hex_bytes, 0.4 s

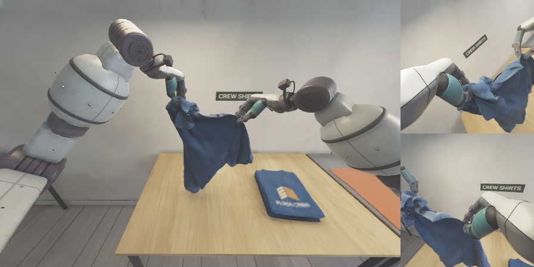R 168 215 529, -61 78 14, -5 -22 97, 0, tips 21 52 151, 31 68 154, 6 67 152. L -91 147 548, 9 97 22, -37 24 -90, 3, tips 23 -49 151, 30 -73 154, 6 -73 153. Base. Head 0 28. Camera 769, 0 47 88, 100 0 0

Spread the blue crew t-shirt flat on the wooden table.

91B8E76B88595F26CCFFF8008008008008008008008008007608327E982E7E57D9FFF800800800800800800800800800800800800800800
